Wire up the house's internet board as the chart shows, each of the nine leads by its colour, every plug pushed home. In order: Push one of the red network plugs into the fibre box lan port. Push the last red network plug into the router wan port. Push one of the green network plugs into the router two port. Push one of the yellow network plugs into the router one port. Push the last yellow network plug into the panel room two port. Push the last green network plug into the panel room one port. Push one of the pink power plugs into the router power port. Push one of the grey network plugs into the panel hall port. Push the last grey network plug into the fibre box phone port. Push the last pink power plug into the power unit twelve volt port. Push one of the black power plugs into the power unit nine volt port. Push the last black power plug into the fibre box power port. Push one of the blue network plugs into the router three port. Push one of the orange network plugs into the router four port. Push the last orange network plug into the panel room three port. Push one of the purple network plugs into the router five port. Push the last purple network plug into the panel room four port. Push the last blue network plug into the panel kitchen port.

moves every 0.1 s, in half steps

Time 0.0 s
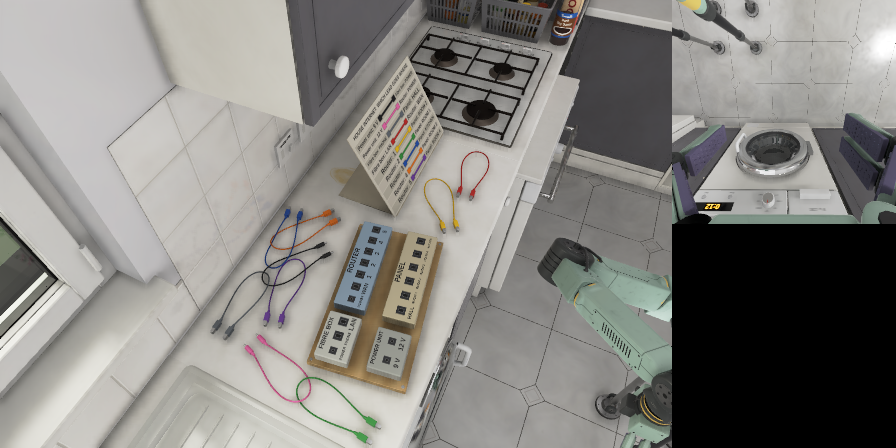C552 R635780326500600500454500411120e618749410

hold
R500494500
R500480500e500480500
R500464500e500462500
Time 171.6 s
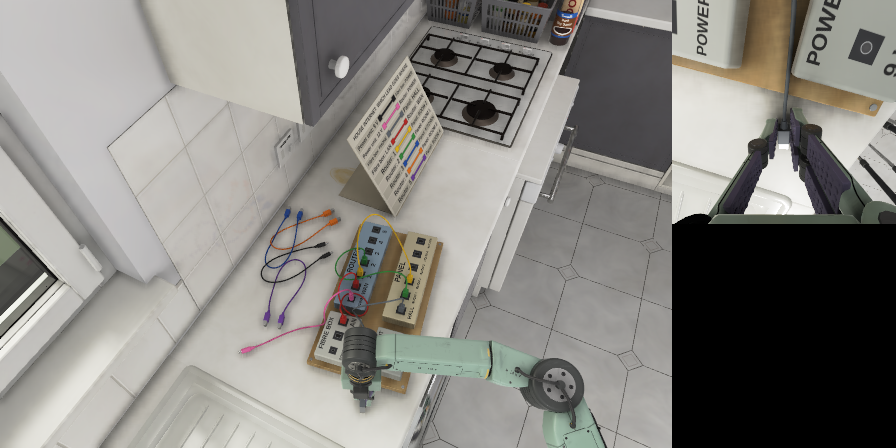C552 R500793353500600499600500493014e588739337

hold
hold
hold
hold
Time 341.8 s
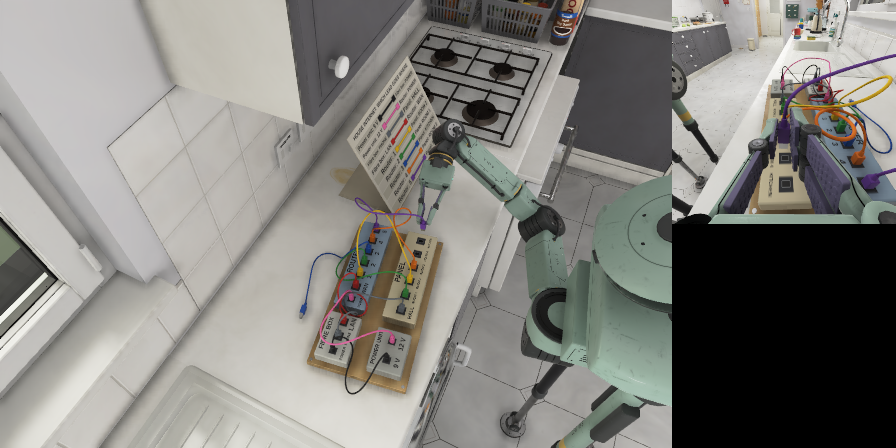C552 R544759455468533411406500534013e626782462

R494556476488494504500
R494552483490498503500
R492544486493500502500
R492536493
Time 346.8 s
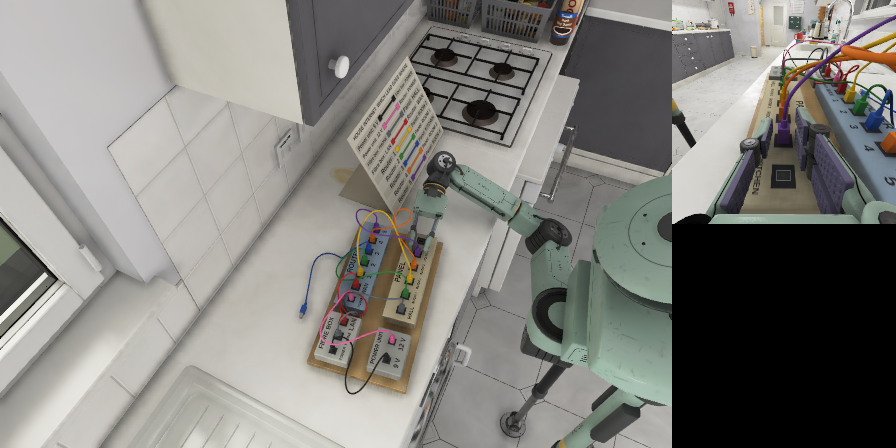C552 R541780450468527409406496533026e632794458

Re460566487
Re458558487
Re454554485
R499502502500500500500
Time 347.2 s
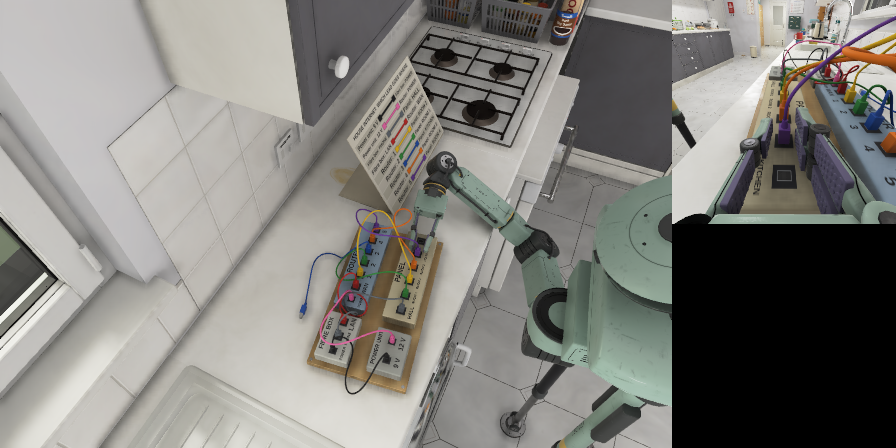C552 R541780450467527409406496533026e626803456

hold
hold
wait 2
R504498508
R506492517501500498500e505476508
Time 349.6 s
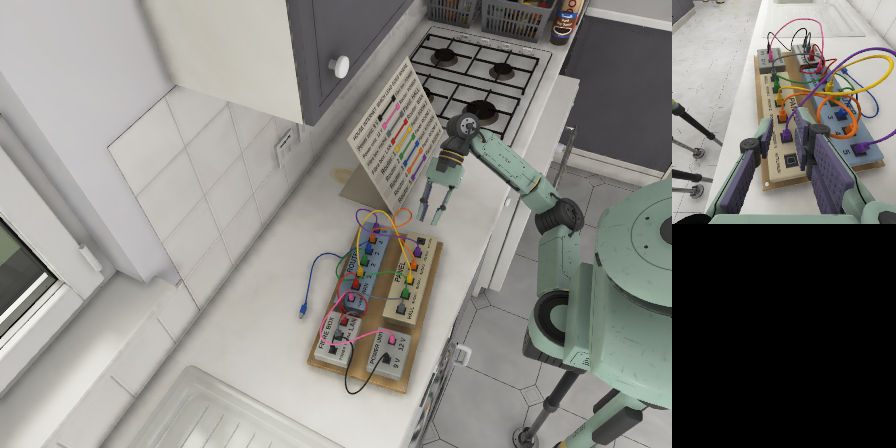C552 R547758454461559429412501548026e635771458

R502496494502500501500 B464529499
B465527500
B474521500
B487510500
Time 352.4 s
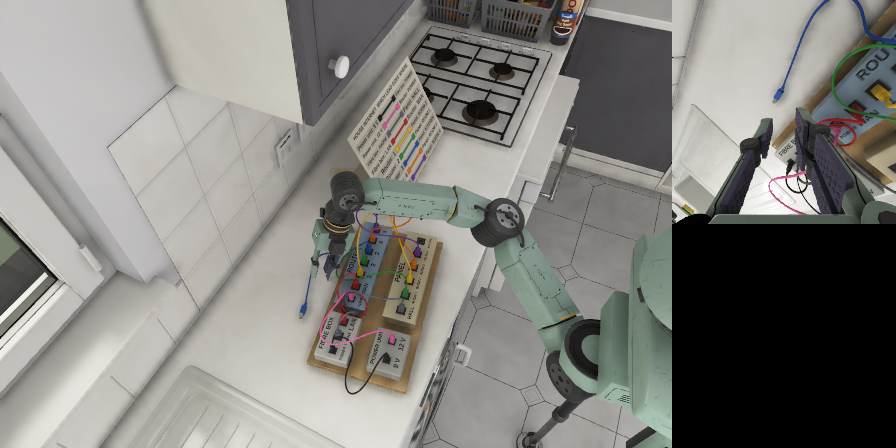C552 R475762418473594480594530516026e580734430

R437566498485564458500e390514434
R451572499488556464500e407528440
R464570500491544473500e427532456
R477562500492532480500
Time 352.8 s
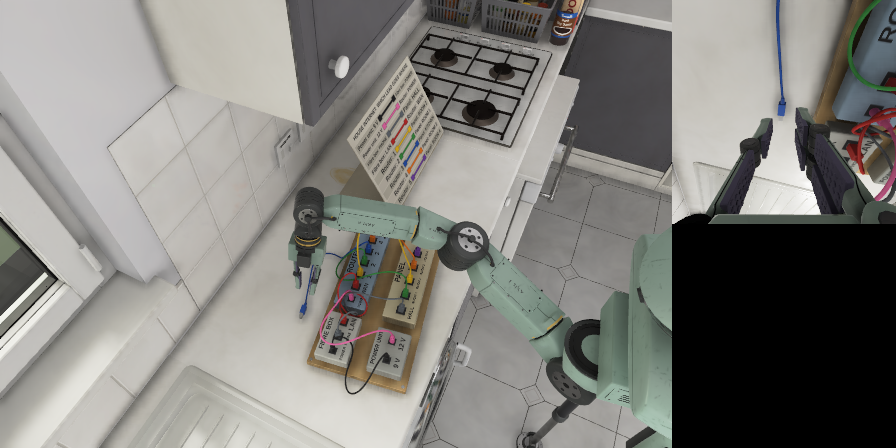C552 R466776418489597478598506479026e560739417

R485548501495522485500
R489536500497516490500
R496520500
hold
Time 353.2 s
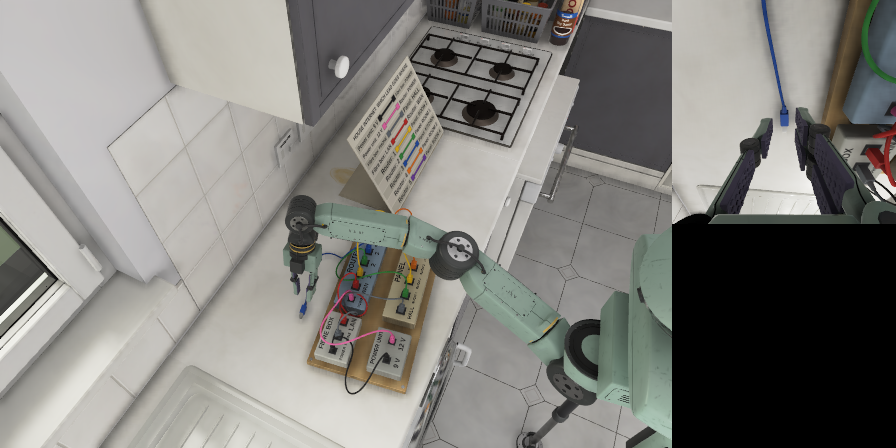C552 R464783418493597477595500470026e555743414

hold
hold
R498514495500498500500
R497528490
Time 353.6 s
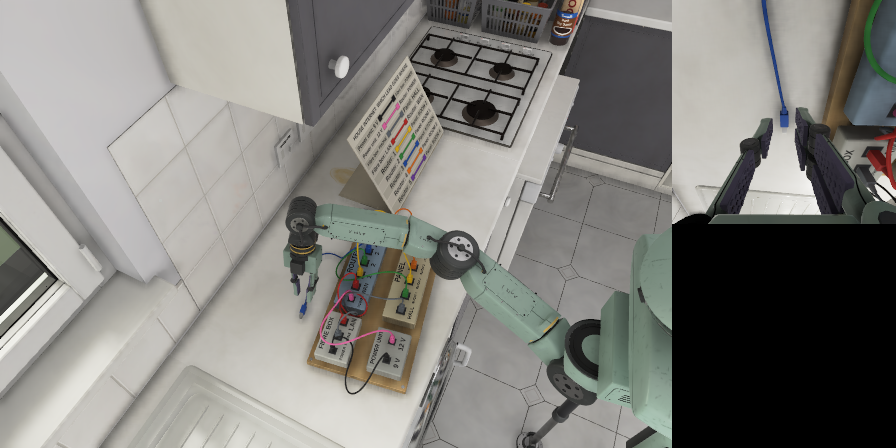C552 R464785418493597477596500470026e555743415

R496542488500496500500
R496546488500496500500
R497542490
R498530493
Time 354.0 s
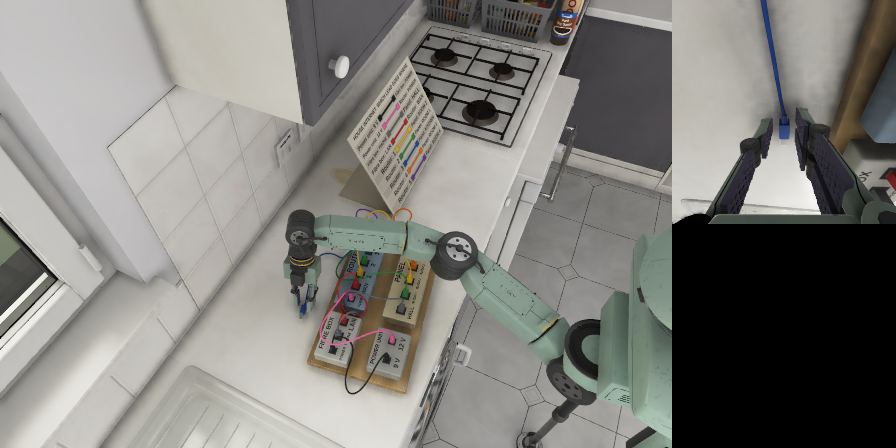C552 R463793415493597477596500472026e555747417

R499516497
hold
hold
R500502500500500500474
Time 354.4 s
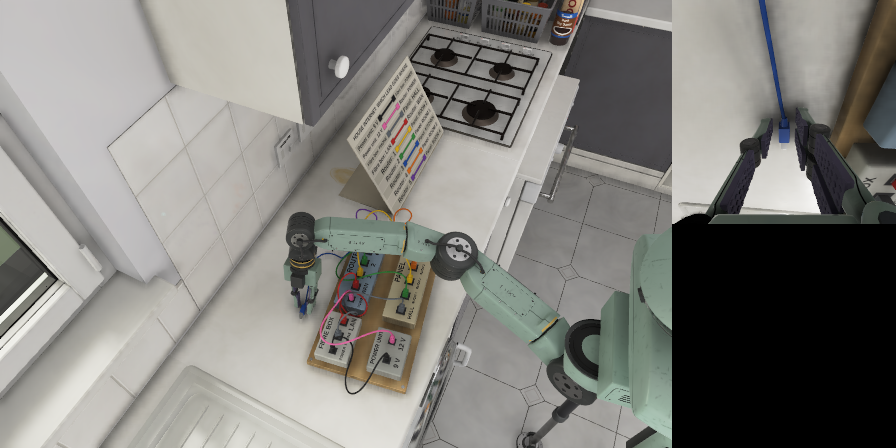C552 R463794415493597477596500472026e556748417

hold
hold
R498500499
hold
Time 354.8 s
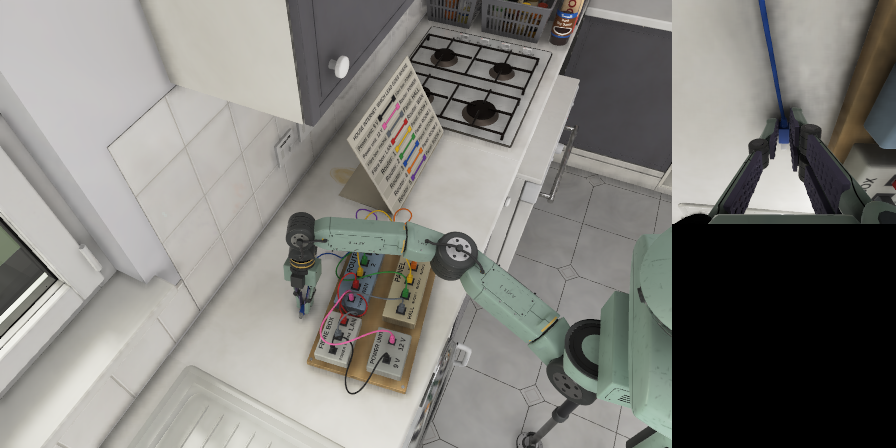C552 R463794415493597477596500472013e556748417

hold
hold
hold
hold
hold
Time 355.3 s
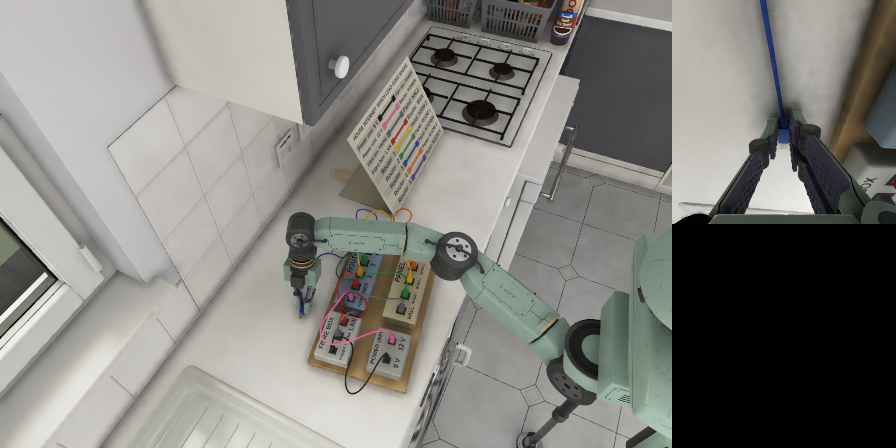C552 R463794415493597477596500472012e556748417

R500490500500498500500
R500476500503498499500
R502460501507496498500
R503452503510492497500
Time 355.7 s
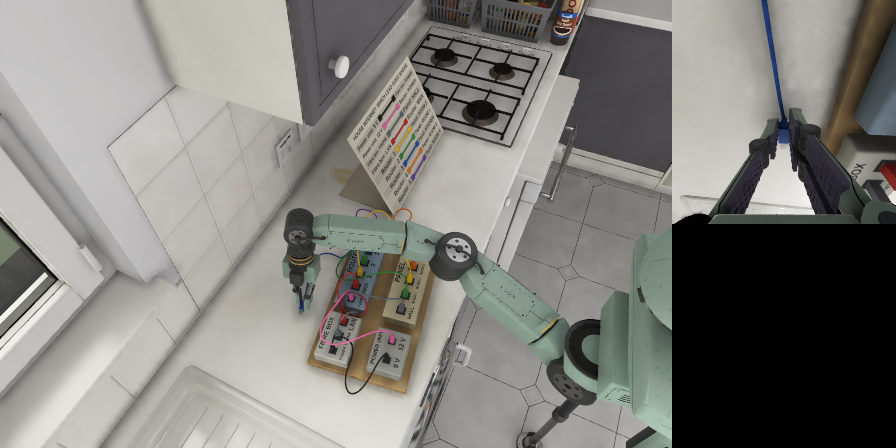C552 R463789415494598480597500474012e555746415

R502446507511488498500
R504446512514484497500
R508444518520478497500
R514446526525472496500
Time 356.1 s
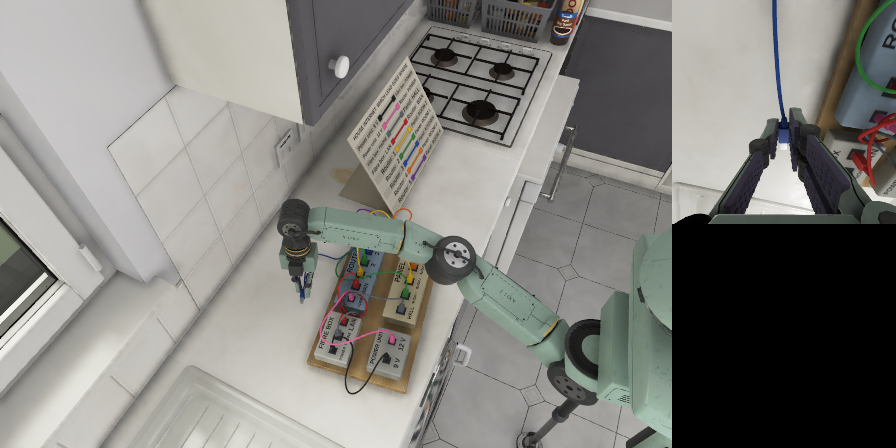C552 R464777418498600491599501488012e551739408

R517444534530466498500
R517442540532462499500
R521440548533460502500
R521438553531460503500
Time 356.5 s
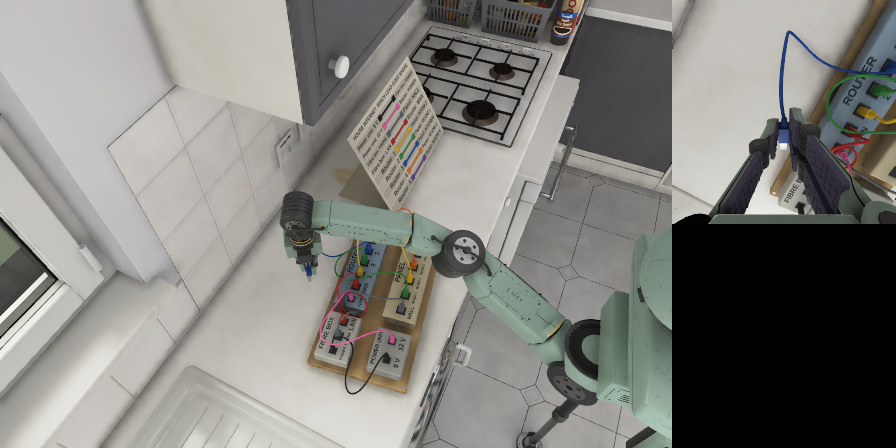C552 R469764428498599514599500516012e555731407

R524436558530460507500
R524436562529458508500
R528434570527456512500e570480553
R532434576525456513500e572504565
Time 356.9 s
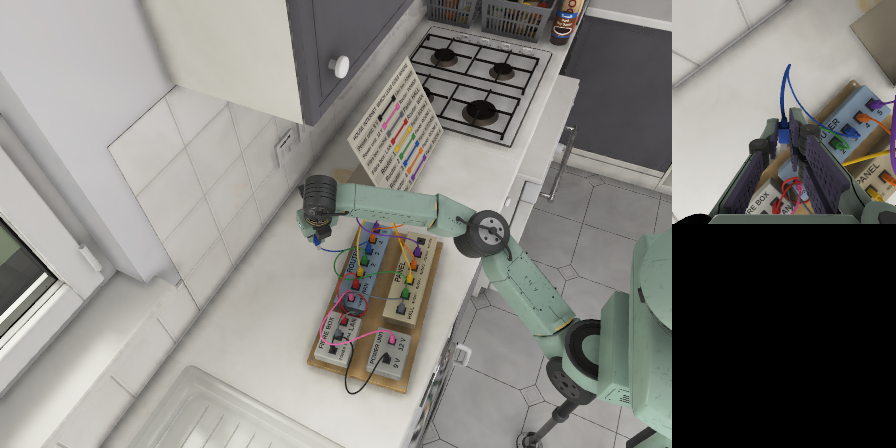C552 R474751441484594531589500546012e567724414

R538440582522456515500e576520573
R547442586522454516500e586522572
R560450580516456514500e593528566
R573456574512458513500e597534561
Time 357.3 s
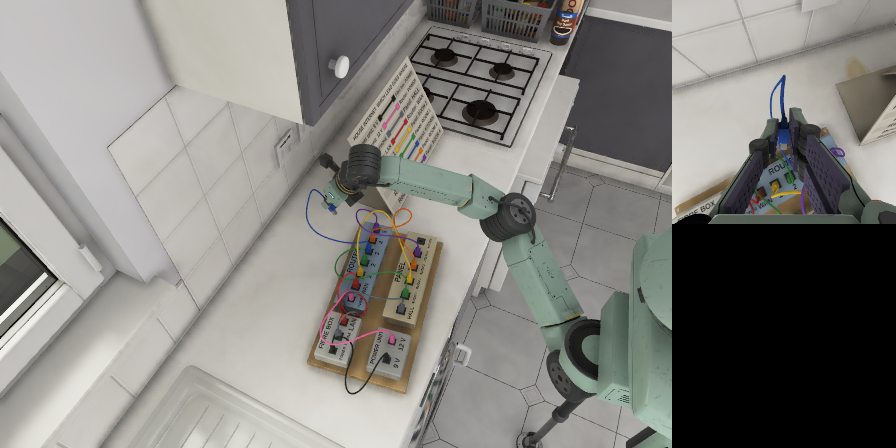C552 R485739458463586535569500572012e585728429

R585468563512462515500e612538560
R594482552511466517500
R596494535513472517500
R592502521512478519500
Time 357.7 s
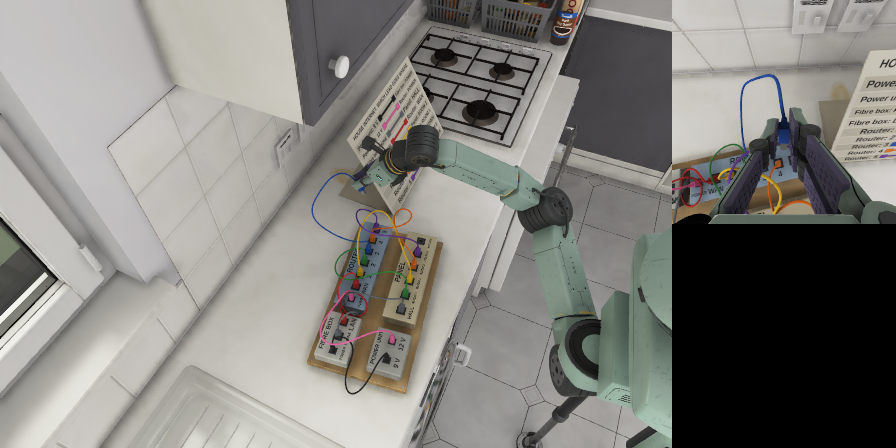C552 R505735468444576533550499586012e611737440

R584508510510484519500
R575510504506488517500e601546509
R551510500502492511500
R531508497502496507500
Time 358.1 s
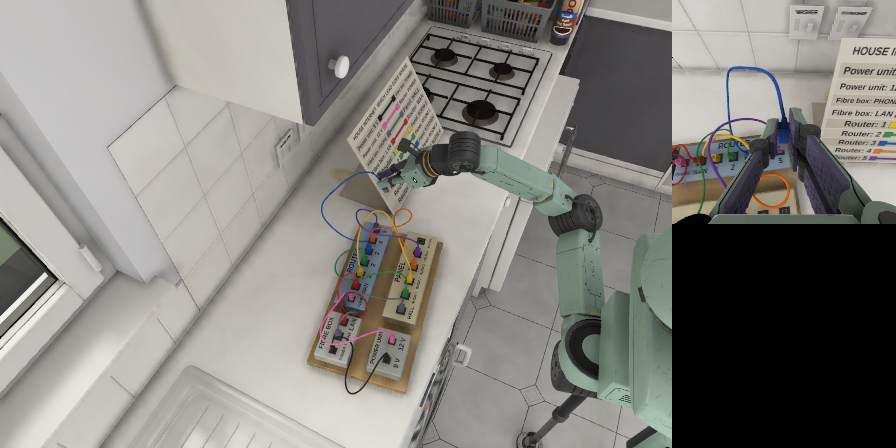C552 R519736468433567532543500590012e632747442

R514506497
hold
hold
hold
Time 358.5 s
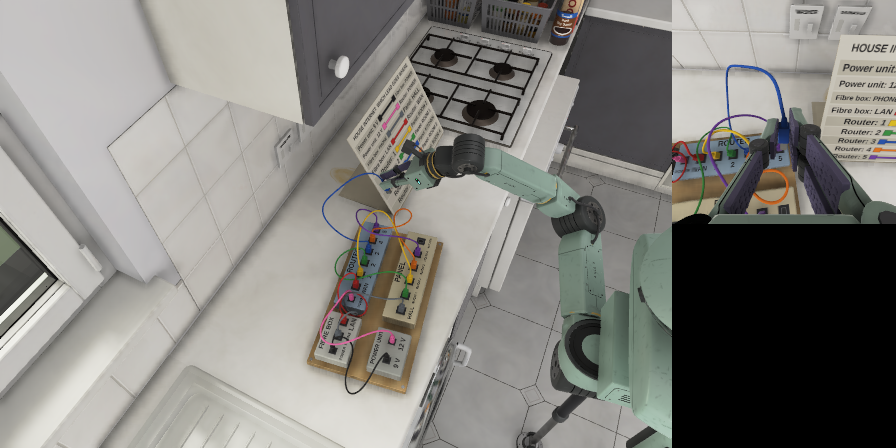C552 R520737468433567532543500590012e635749442

hold
hold
R510502497501498503500
R522504493502496505500
R540510489505494510500
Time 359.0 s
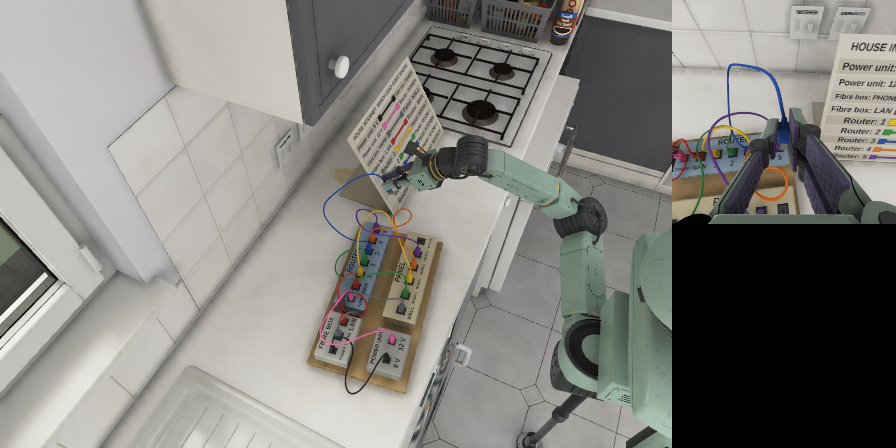C552 R522737467431565532542500591012e637750442

R556518482505492515500
R566528477508490520500
R572540473507490522500
R568550472507490522500
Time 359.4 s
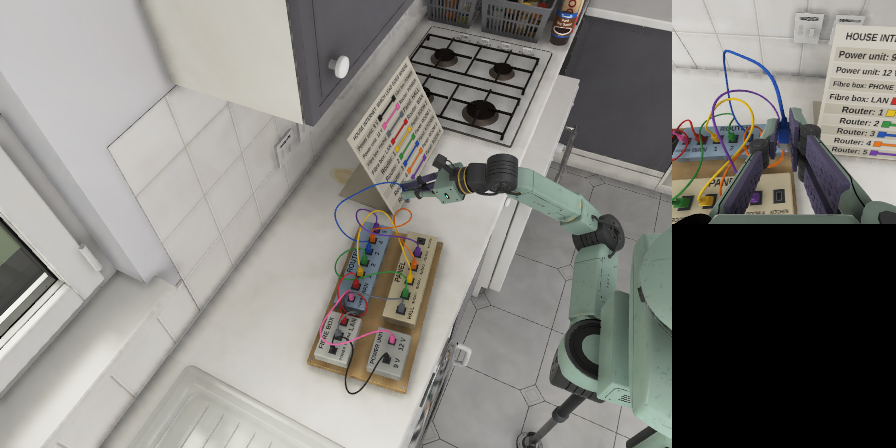C552 R536743463422554531537500593012e653767439

R560560471508490520500
R548572475507492522500
R539578480506494524500
R524576486508498524500
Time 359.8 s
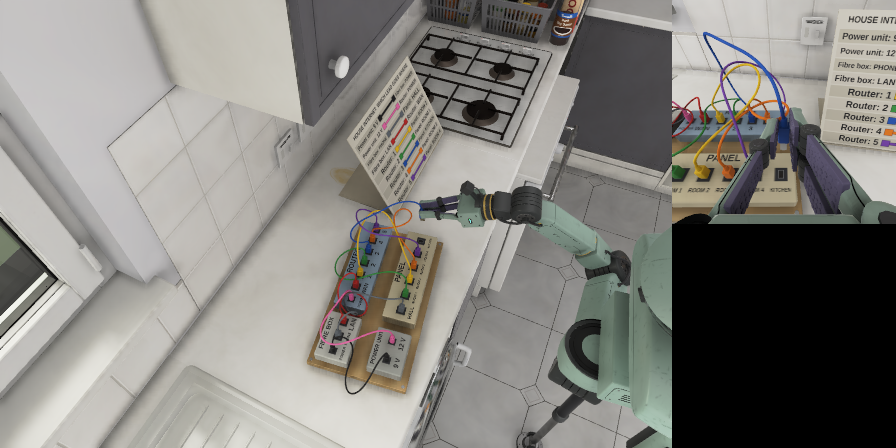C552 R546757457412538530532500595012e666795429

R514568490507500522500
R506558496505500515500
R501548498503500510500
R498540499502500505500
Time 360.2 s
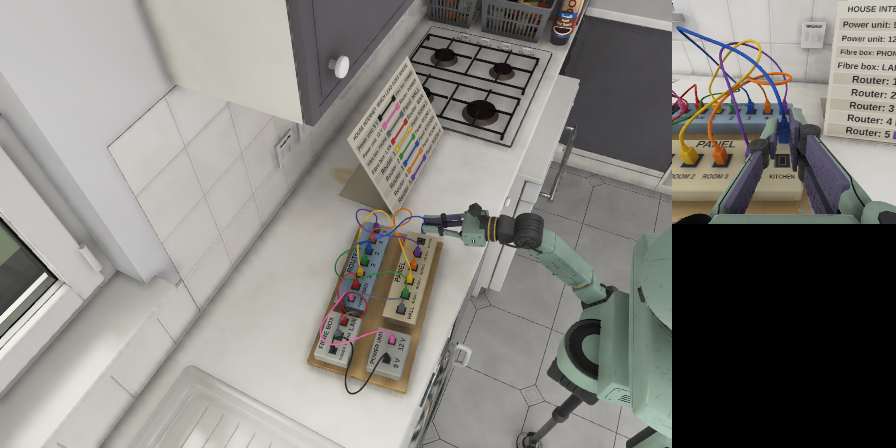C552 R548769456408525531532500595012e666817416

R496532500504500501500
R496524500
R496518500
hold
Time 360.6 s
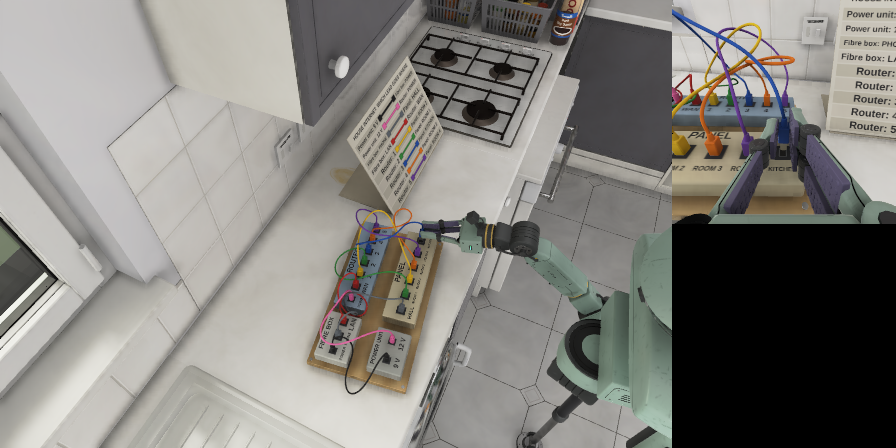C552 R547775456408524532532498595012e665822413

R500504500
hold
hold
R500504500
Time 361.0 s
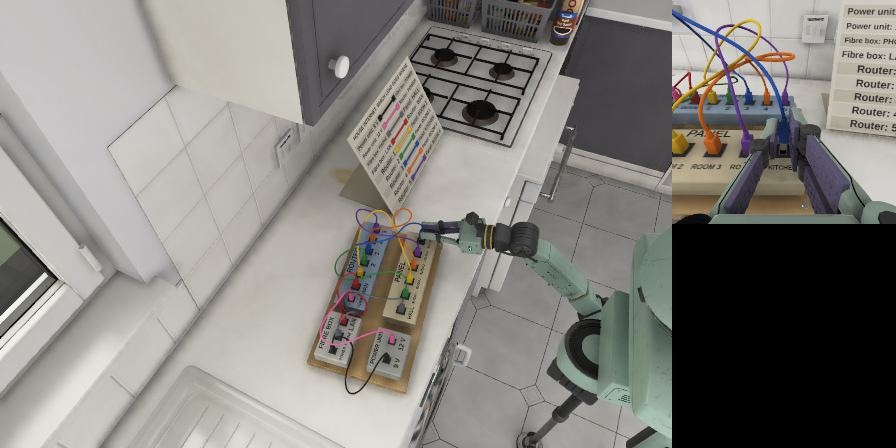C552 R547776456408524532532498595012e665823412

R500506500500498500500
R500510500
R500514500
R500518500
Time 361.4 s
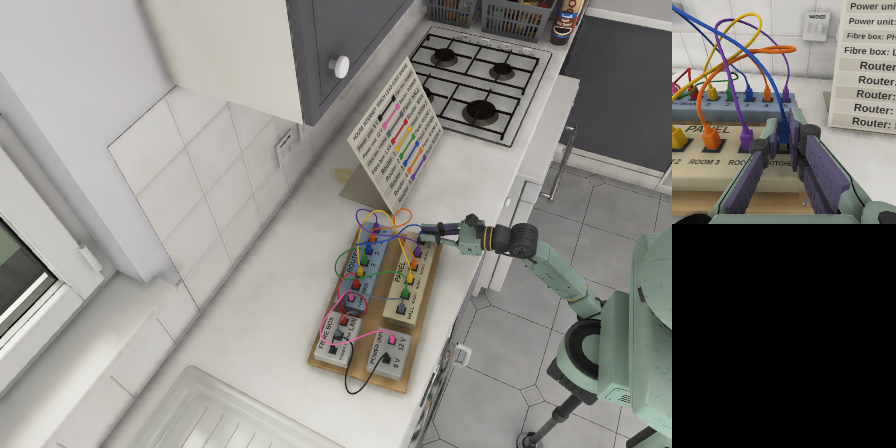C552 R547778456408524531531498595012e665824411

R498522499499500497500
R497526501498500493500
R497526501496500492500
R497524501496500492500
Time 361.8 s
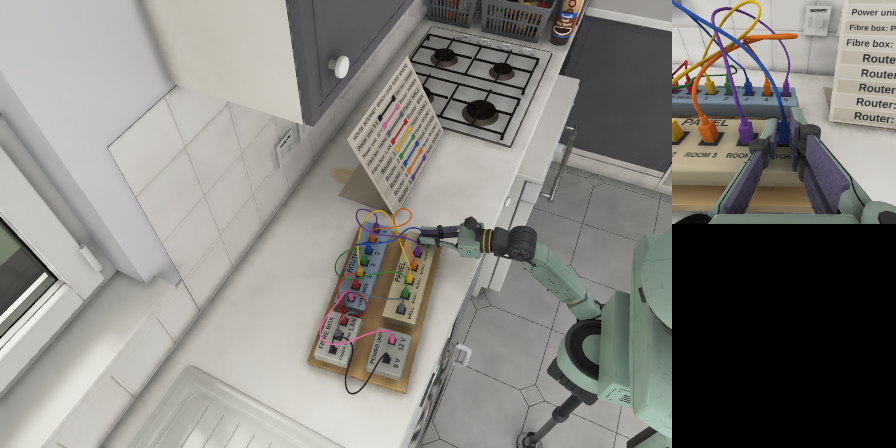C552 R547781456408525531532498595012e664826409

hold
hold
R499510502499500497500
R499504502500500500514
R499502502
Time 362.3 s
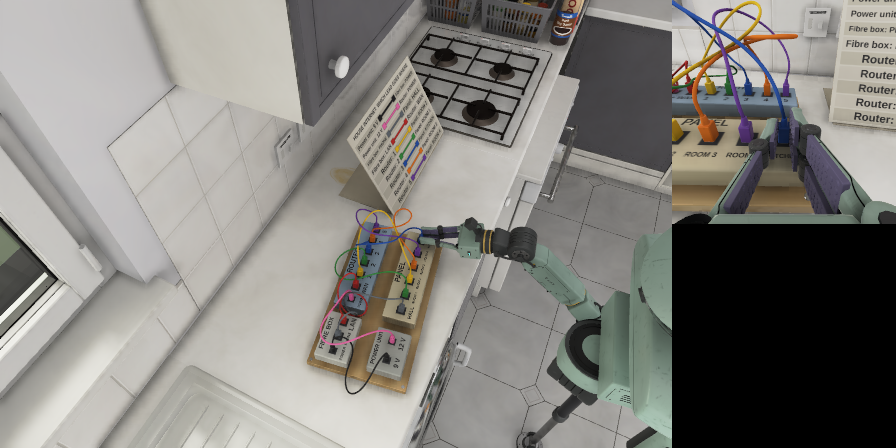C552 R547781456408524531532498595014e664827408

hold
hold
R500498500500500500500
Re488512498
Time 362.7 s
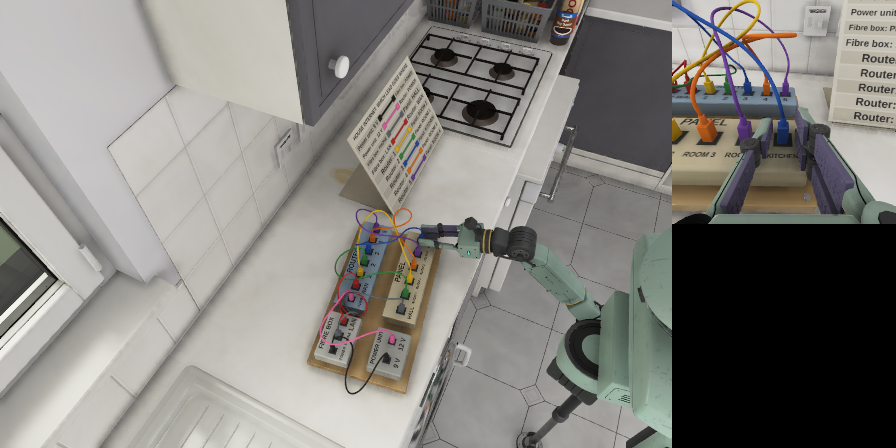C552 R547781456408524531532498595026e664827409

Re474524497
Re463530495
R504500500e472524494
R512496496498500499500
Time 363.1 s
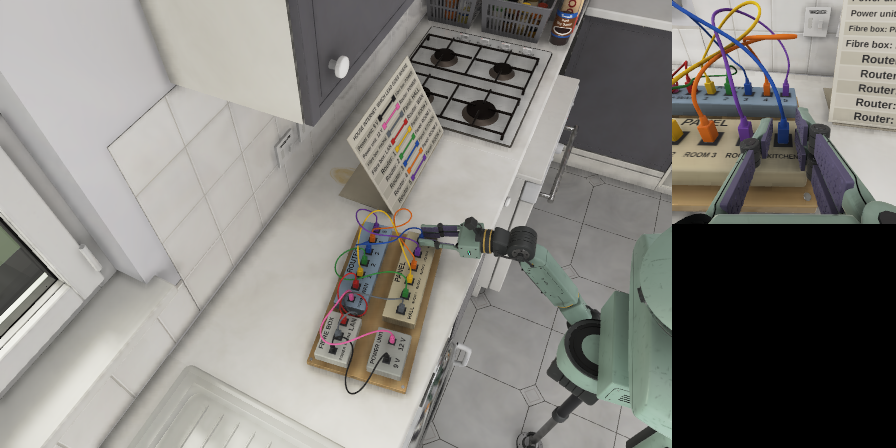C552 R548781456408524531532498595026e658832408

R524490492
R536482488496500499500
R540478485495492496500
R539474482496480494500
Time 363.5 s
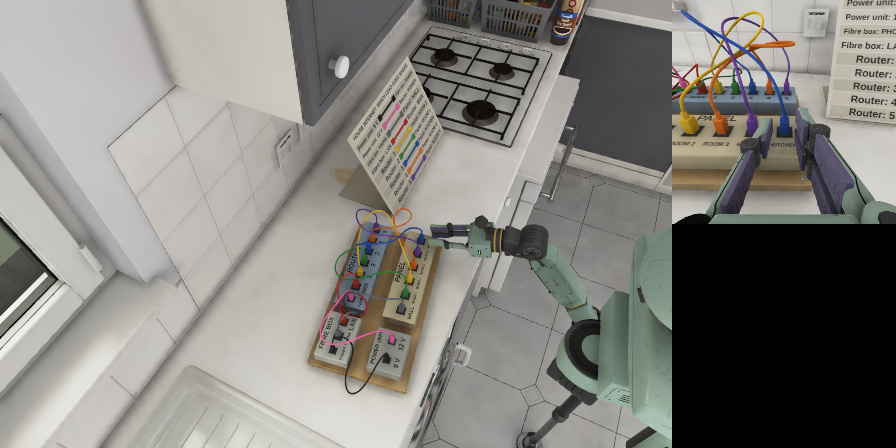C552 R554777453408526529530500595026e662830407

R534476476499470491500
R531476469500460489500
R530476458498452489500
R529480451498452489500
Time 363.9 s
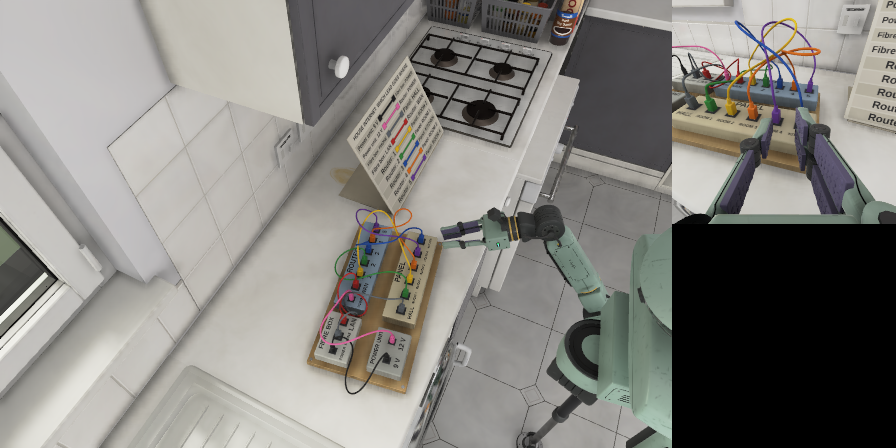C552 R561772447406533503504500600026e667821412

R526482441500452489500
R520484433502452490500
R515488431503454491500
R509492435503462491500
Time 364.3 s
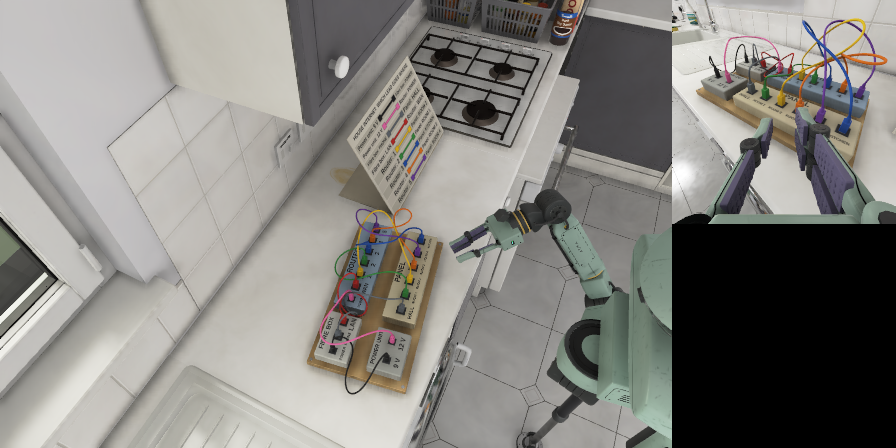C552 R566769434412540473471500596026e667814418

R503496446503470492500
R499500461501480496500
R499500478501488498500
hold
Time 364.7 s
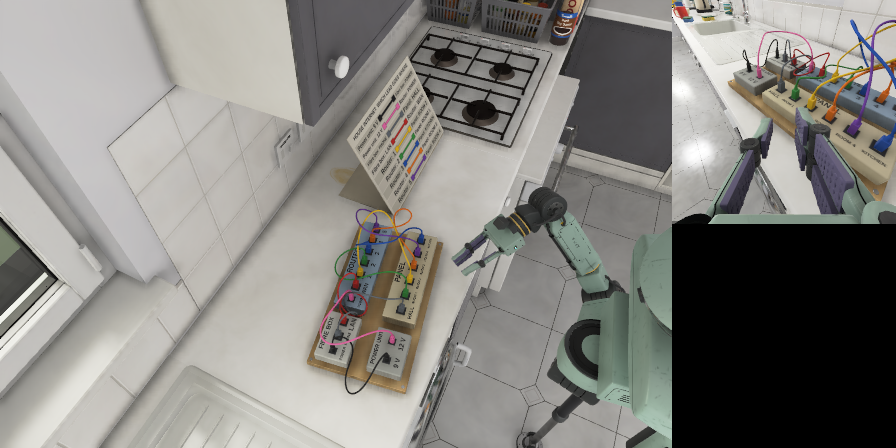C552 R566768425419544460456499590026e665811421

hold
hold
R498500499
hold
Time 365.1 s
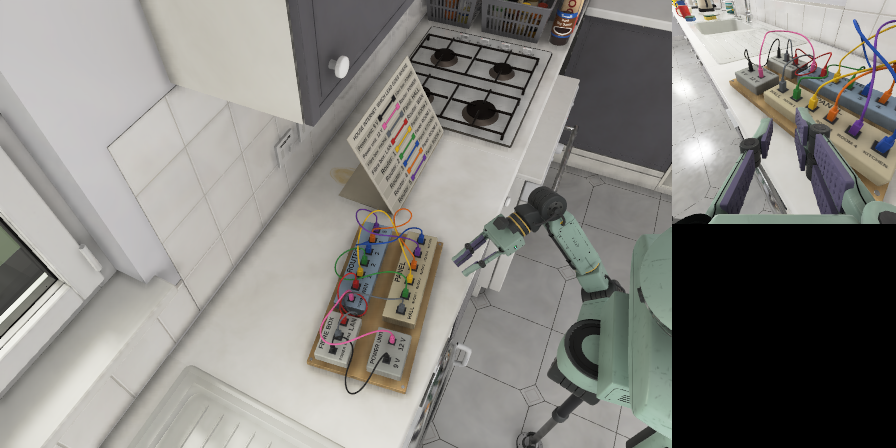C552 R566768425420544460455500589026e665811421

hold
hold
hold
hold
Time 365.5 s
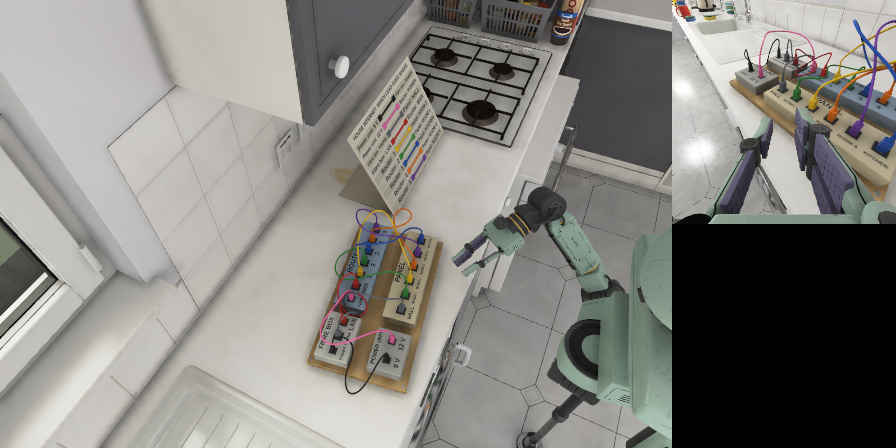C552 R566768425420544460455500589026e665811421

done
